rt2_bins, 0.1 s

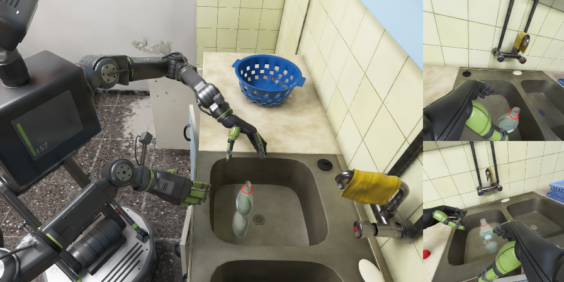R 442 159 141, -6 72 -70, 100 9 0, 95, tips 15 -8 124, 22 102 125, 4 102 126, -13 102 122, -27 98 106. L 522 334 139, 47 -55 -69, -76 -65 0, 90, tips 15 5 124, 21 -99 126, 4 -100 126, -12 -99 122, -28 -100 105. Camera 774 -253 837, -38 59 -71, 82 57 3

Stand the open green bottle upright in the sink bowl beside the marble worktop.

0 128 128 128 128 128 128 4 128 128 128 128 128 128 128 128 128 128 128 128 128 128 128 128 129 130 128 128 128 16 128 128 128 128 128 128 128 128 128 128 128 128 128 128 128
